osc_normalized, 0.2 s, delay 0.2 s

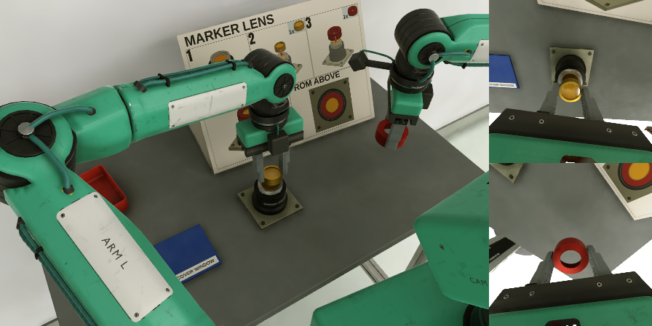R 463 -199 142, 1 0 -100, 84 -54 0, 57. L 491 42 103, -14 0 -99, 0 -100 0, 38. Camera 10 278 757, 61 -23 -76, -38 -93 -2

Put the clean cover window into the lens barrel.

[0.000, 0.000, 0.000, 0.000, 0.000, 0.000, 0.14, -0.004, 0.006, -0.028, 0.000, 0.000, 0.000, 0.49]
